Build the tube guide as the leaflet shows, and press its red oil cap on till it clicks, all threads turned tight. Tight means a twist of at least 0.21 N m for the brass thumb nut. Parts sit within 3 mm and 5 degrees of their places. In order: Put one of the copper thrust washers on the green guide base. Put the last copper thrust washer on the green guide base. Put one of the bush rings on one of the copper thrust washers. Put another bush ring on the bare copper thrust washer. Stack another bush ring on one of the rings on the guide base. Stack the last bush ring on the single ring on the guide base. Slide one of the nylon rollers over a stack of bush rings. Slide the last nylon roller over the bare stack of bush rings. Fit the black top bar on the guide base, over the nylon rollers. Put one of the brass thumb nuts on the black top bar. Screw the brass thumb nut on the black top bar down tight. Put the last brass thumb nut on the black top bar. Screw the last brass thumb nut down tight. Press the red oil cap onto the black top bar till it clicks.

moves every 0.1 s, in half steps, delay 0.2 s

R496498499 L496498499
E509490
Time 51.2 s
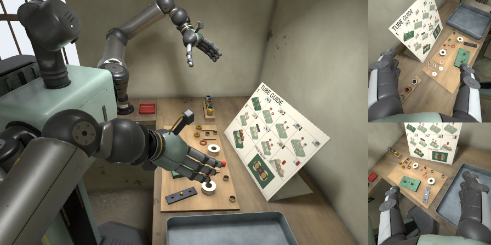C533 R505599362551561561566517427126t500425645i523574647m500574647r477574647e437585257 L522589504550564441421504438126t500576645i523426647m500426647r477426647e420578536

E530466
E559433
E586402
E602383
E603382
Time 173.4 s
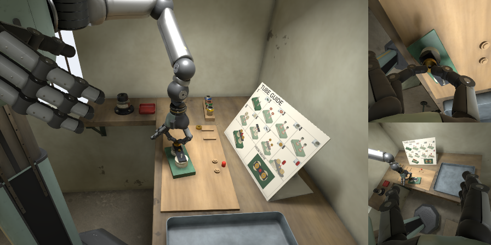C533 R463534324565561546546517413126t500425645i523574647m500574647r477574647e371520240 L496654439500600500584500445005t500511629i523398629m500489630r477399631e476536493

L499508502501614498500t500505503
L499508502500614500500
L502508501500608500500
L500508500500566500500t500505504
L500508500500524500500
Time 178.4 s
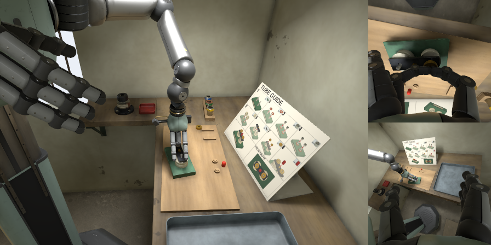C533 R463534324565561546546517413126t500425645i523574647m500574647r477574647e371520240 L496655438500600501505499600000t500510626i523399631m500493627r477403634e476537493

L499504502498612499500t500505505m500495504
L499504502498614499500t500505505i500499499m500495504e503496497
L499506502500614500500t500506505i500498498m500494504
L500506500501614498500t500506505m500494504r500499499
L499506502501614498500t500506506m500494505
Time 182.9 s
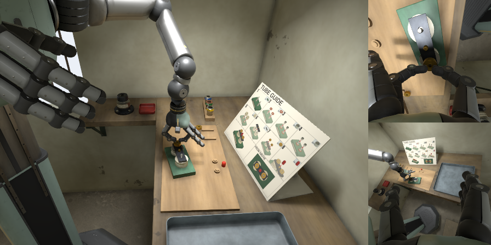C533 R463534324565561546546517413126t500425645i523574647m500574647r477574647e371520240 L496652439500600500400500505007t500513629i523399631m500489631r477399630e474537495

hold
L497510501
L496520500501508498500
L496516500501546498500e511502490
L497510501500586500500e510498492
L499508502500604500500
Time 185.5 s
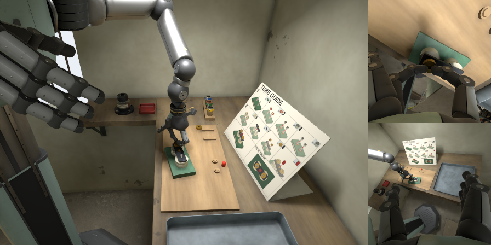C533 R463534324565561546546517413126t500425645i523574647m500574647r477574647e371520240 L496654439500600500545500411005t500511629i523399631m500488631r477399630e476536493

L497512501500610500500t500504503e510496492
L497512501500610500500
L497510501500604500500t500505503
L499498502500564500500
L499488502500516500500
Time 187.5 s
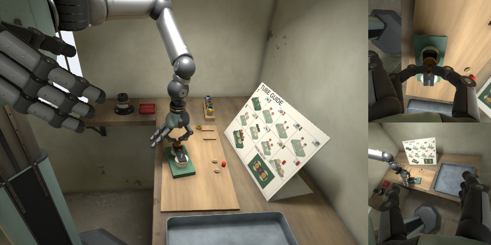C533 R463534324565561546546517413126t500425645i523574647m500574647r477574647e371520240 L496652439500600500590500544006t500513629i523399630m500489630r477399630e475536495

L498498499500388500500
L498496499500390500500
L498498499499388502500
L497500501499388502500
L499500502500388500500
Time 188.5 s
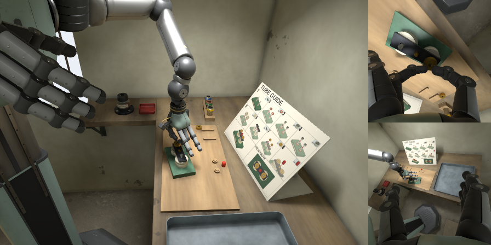C533 R463534324565561546546517413126t500425645i523574647m500574647r477574647e371520240 L496653439500600500417500555006t500513629i523399630m500489630r477399630e475537495

L495500502499394502500
L497498501500434500500
hold
hold
hold
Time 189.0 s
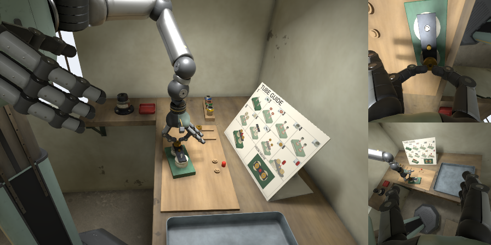C533 R463534324565561546546517413126t500425645i523574647m500574647r477574647e371520240 L496653439500600500401500486006t500513629i523399630m500489630r477399630e475537495

L498512499
L496522498498508499500
L496516498497546501500
L498510499500588500500
L498508499500608500500
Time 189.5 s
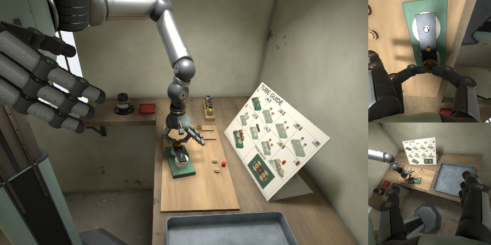C533 R463534324565561546546517413126t500425645i523574647m500574647r477574647e371520240 L496655439500600499400500501006t500513627i523399630m500489629r477399630e475537494

L499508502500614500500t500500502m500500502e507500494
L499508502500614500500e508500493
L499508502501614498500t500500503m500499503e508500493
L499508502501614498500e508500493
L499510502500614500500e507502494
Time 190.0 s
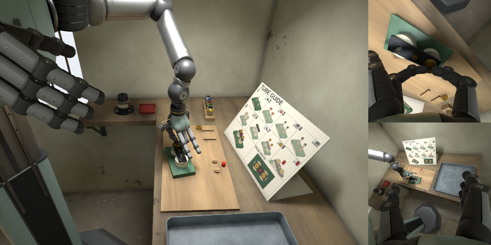C533 R463534324565561546546517413126t500425645i523574647m500574647r477574647e371520240 L496655438499600500450500586006t500513628i523399630m500489629r477399630e476537494

L499510502500612500500t500501503m500498503e506500496
L502510501498614499500e508498493
L502510501500614500500m500498503e507500494
L502510501500614500500t500501504m500498504e507502494
L502510501500614500500
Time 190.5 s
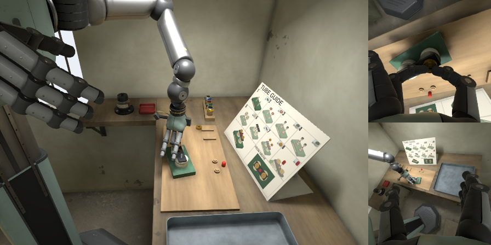C533 R463534324565561546546517413126t500425645i523574647m500574647r477574647e371520240 L496655439500600500550500587005t500512628i523399630m500489630r477399630e477536493

L502510501500614500500
L500510500499614497500t500502504
L500512500499616497500
L500512500500614500500t500503503m500498503
L500512500500614500500t500504503e512498488
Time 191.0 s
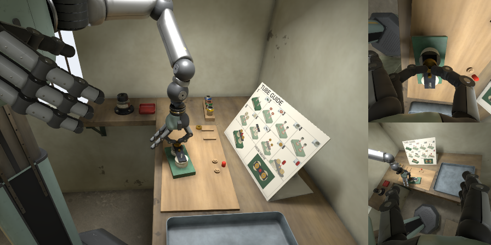C533 R463534324565561546546517413126t500425645i523574647m500574647r477574647e371520240 L496654439501600500600499498005t500511629i523399630m500489630r477399630e476536494

L500512500500614500500
L500512500501614498500
L500512500501612498500t500505504
L500512500500614500500
L500512500500614500500t500506504
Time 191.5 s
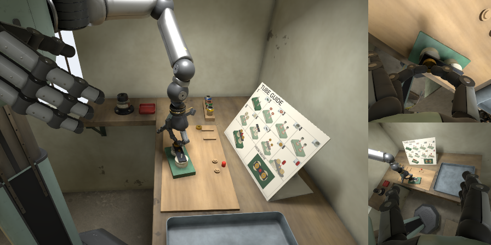C533 R463534324565561546546517413126t500425645i523574647m500574647r477574647e371520240 L496655439501600500548500412005t500511629i523399630m500488630r477399630e477536493

L500512500500614500500
L500512500498614499500m500498504
L500510500498606499500t500506504m500498504
L500498500500568500500t500507504
L500488500500518500500
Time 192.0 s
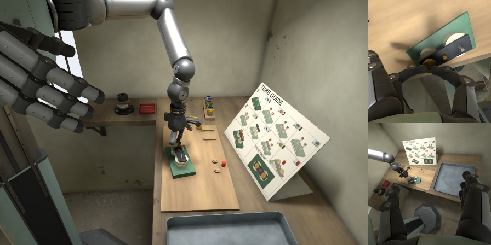C533 R463534324565561546546517413126t500425645i523574647m500574647r477574647e371520240 L496655439500600500449500414005t500512629i523399630m500489630r477399630e476536493

L500488500500458500500
L497492501500412500500t500499499m500500499
L495496502500390500500t500496497m500501497
L496498500500388500500
L496500500500388500500m500501498
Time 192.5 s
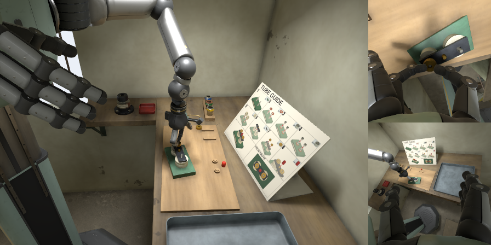C533 R463534324565561546546517413126t500425645i523574647m500574647r477574647e371520240 L496653439500600500491500400011t500516631i523399630m500488633r477399630e475536494

L498498499500388500500t500498499
L496498498500388500500e506496496
L496498498500388500500
L499498497500388500500
L496500498501388503500
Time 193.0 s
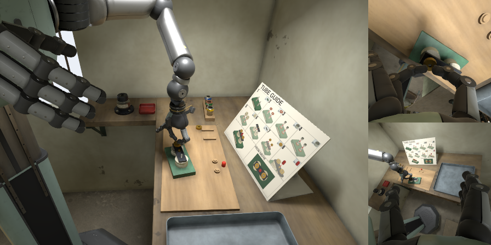C533 R463534324565561546546517413126t500425645i523574647m500574647r477574647e371520240 L496653439501600500582499443007t500513629i523399630m500489631r477399630e475536494

L498500499499388502500
L498498499500388500500
L497498501500390500500
L498498499500388500500
L498500499499388502500
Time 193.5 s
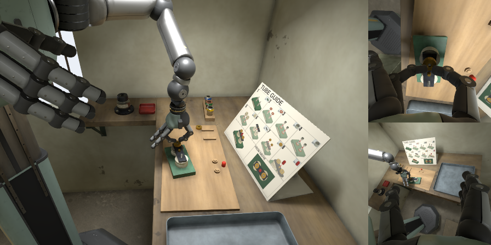C533 R463534324565561546546517413126t500425645i523574647m500574647r477574647e371520240 L496653439500600500590500543007t500513629i523399630m500489631r477399630e475537494

L499498497499388502500e507498494
L498498499500388500500
L498498499500388500500
L497500501501390503500
L499498502500388500500
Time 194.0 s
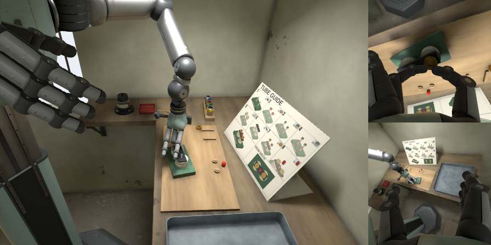C533 R463534324565561546546517413126t500425645i523574647m500574647r477574647e371520240 L496653438500600500507500600007t500513629i523399630m500489631r477399630e475537494

L500498500500388500500
L498498499500388500500
L498498499500390500500e503498497
L497498501500390500500
L497498501500386500500
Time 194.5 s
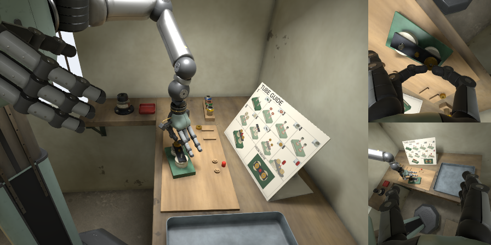C533 R463534324565561546546517413126t500425645i523574647m500574647r477574647e371520240 L496653439500600500417500556007t500513629i523399630m500489631r477399630e475537495

L497500503499394502500
L497498501500434500500
L498498499500478500500
hold
L498500499500500500500
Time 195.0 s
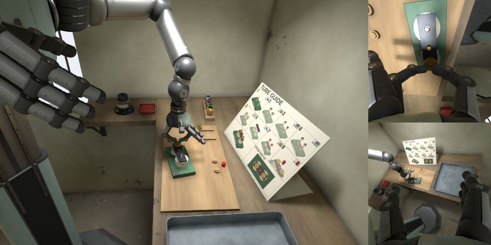C533 R463534324565561546546517413126t500425645i523574647m500574647r477574647e371520240 L496653439500600500401500488007t500513629i523399630m500489631r477399630e474537495

hold
L497500501
L496510500
L496520500501508498500
L496516500501546498500
L497510501500588500500e507502494
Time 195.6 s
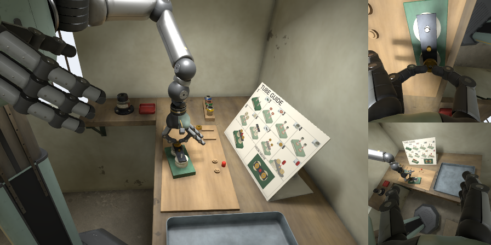C533 R463534324565561546546517413126t500425645i523574647m500574647r477574647e371520240 L496655439500600500401500490007t500513628i523399630m500489630r477399630e475538494

L497510501500608500500e507500494
L499510502500614500500e507500494
L499510502500612500500t500500502m500500502e507500494
L499510502501614498500e507500494
L499510502501614498500t500500503
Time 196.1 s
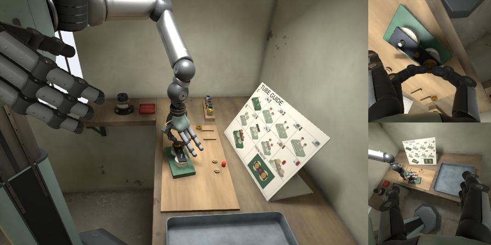C533 R463534324565561546546517413126t500425645i523574647m500574647r477574647e371520240 L496655439500600500433500574007t500513628i523399630m500489629r477399630e476537494

L499510502500614500500m500500503
L499510502500612500500
L501510503500612500500t500500503
L501510503500612500500
L502510501500614500500m500500503
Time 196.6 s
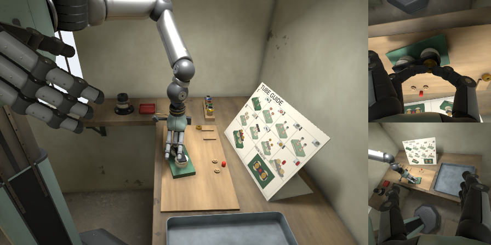C533 R463534324565561546546517413126t500425645i523574647m500574647r477574647e371520240 L496655439500600500531500595006t500513628i523399630m500489630r477399630e476537494

L500512500500614500500t500501503e510498492
L500512500500614500500e511498490
L500512500500614500500e508502493
L500512500500614500500e508502493
L500512500500612500500e507502494
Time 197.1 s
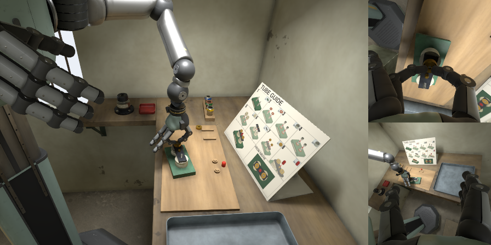C533 R463534324565561546546517413126t500425645i523574647m500574647r477574647e371520240 L496655439500600500598500519006t500512629i523399630m500489630r477399630e476537493

L500512500500614500500e507502494
L500512500500614500500t500502503e510498493
L500512500500612500500
L498512499500614500500
L498512499498614499500
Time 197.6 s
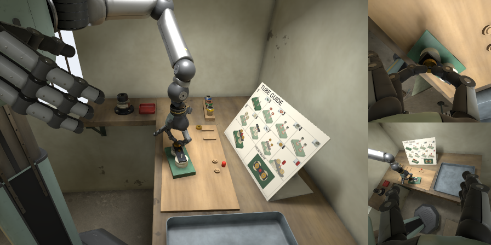C533 R463534324565561546546517413126t500425645i523574647m500574647r477574647e371520240 L496655439500600500566501425006t500512629i523399630m500488630r477399630e477536493

L498512499498614499500t500503503
L498512499501612498500
L498512499501614498500
L497510501500606500500
L497498503499568502500t500504504
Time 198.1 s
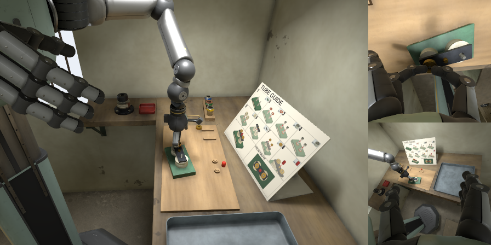C533 R463534324565561546546517413126t500425645i523574647m500574647r477574647e371520240 L496655438501600500468501405004t500512628i523399630m500490630r477399630e477536493

L496488505500526500500m500497504
L497488503m500497502
Lt500501499m500499499
Lt500499498m500500498
Lt500498497m500501498
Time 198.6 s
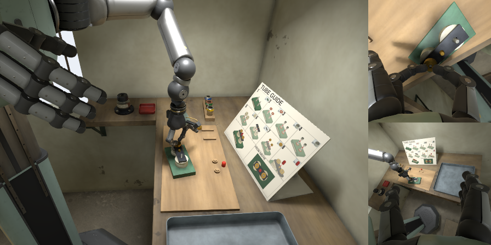C533 R463534324565561546546517413126t500425645i523574647m500574647r477574647e371520240 L496653439500600500441500419009t500515632i523399630m500488633r477399630e476536494

L498498499500492500500m500500499
L497498501499456502500t500503499m500496499
L497498503499418502500t500507499m500492499
L496498500500400500500t500510500m500489500
L496498498500396500500t500512500m500488500
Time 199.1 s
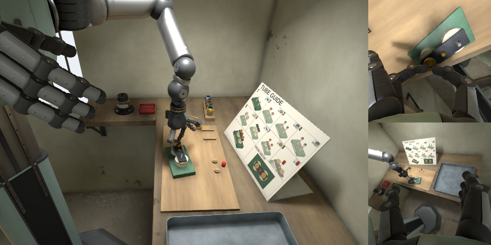C533 R463534324565561546546517413126t500425645i523574647m500574647r477574647e371520240 L496653439500600500469500405012t500516629i523399630m500486631r477399630e475536494

L496498500500396500500t500511501m500490500
L497498501500396500500
L498498499499396502500
L498498499499396502500t500502500
L496500500502394501500e507500494
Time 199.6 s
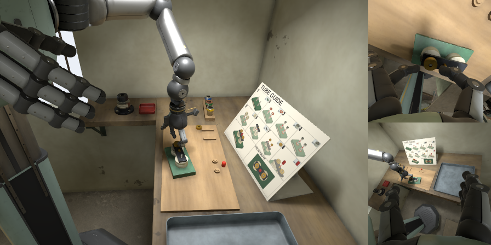C533 R463534324565561546546517413126t500425645i523574647m500574647r477574647e371520240 L496653439500600499562500421037t500528629i523399630m500473631r477399630e474536495

L498498499500396500500
L499498497500396500500
L496498498500396500500
L496498498500396500500
L498498499499396502500
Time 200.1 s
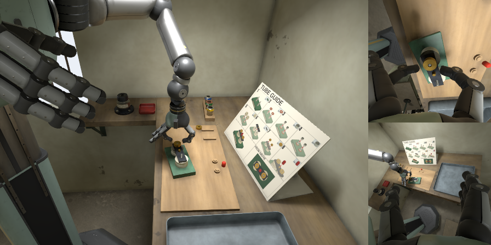C533 R463534324565561546546517413126t500425645i523574647m500574647r477574647e371520240 L496653439500600500600500508039t500529629i523399630m500473631r477399630e475537495

L497500501499396502500e507496494
L498500499500404500500
L499506497500440500500
L497516501500478500500
L499518502500496500500
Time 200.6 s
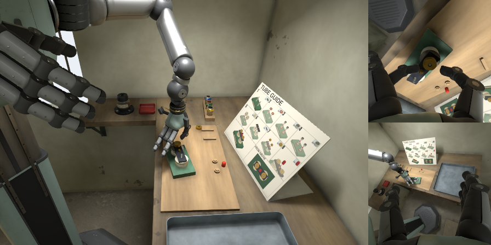C533 R463534324565561546546517413126t500425645i523574647m500574647r477574647e371520240 L496654439500600500560500580039t500529629i523399630m500473631r477399630e475537494

L497514501
L498508499
hold
L497498501
hold
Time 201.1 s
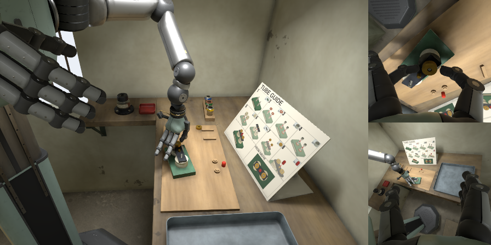C533 R463534324565561546546517413126t500425645i523574647m500574647r477574647e371520240 L496657439500600500558500581039t500529629i523399630m500473631r477399630e476538493

Lt500497500i500499499m500502500
L496500500t500493500m500505500
L496504500
L496504500502500501500t500496500m500505500
Lt500498500i500498498m500505500
Lt500503500m500505500
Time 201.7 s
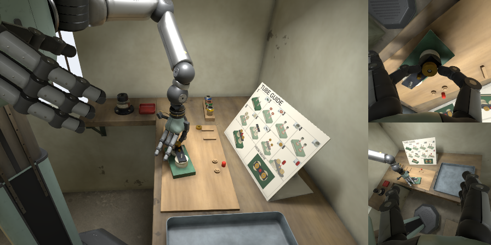C533 R463534324565561546546517413126t500425645i523574647m500574647r477574647e371520240 L496658439500600500558500581029t500524629i523399631m500477631r477399630e477538493

Lm500501500
Lt500494496i500499499m500512494r500501500
Lt500486492i500502502m500522486r500503503
Lt500480488i500505504m500529479r500506505
Lt500483490i500507505m500527481r500506505
Lt500481490i500507505m500529481r500507505
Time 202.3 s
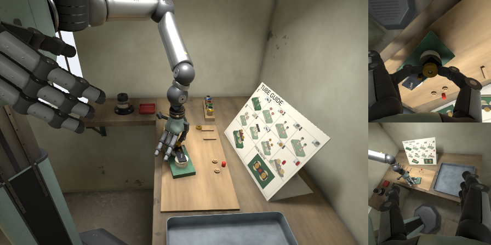C533 R463534324565561546546517413126t500425645i523574647m500574647r477574647e371520240 L495658439500600501558500581022t500522627i523402633m500482629r477402634e477538493

Lt500482491i500507505r500506504
Li500507504r500504503
Li500507504r500505503
L501496498498504499500
L501496498498524499500t500482490i500506503r500503502
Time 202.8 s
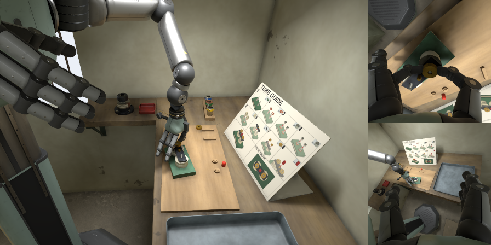C533 R463534324565561546546517413126t500425645i523574647m500574647r477574647e371520240 L495658439500600501558500581021t500521628i523413641m500482629r477410639e477538493

L501496498501544498500i500506503r500503502
L501496498501554498500
L499496497500554500500i500505502r500501500
L499496497500534500500
L499496497500514500500
